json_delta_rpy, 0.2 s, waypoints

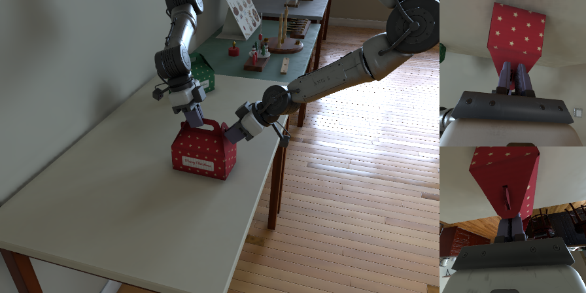R 147 16 943, -5 34 -94, -99 -13 0, 4. L 134 121 922, 9 -70 -71, 99 13 0, 13. Base. Camera 934 506 1452, -74 -40 -54, -47 88 0

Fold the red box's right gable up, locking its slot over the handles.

{"right": {"position": {"x": -0.3, "y": -0.2, "z": -0.7}, "rotation": {"roll": 0.5, "pitch": 0.0, "yaw": 0.0}, "grip": 0.00}, "left": {"position": {"x": -0.2, "y": -5.1, "z": -0.7}, "rotation": {"roll": 0.2, "pitch": -0.1, "yaw": 0.5}}, "base": {"forward": -0.3, "left": -0.1, "turn_left": 0.0}}
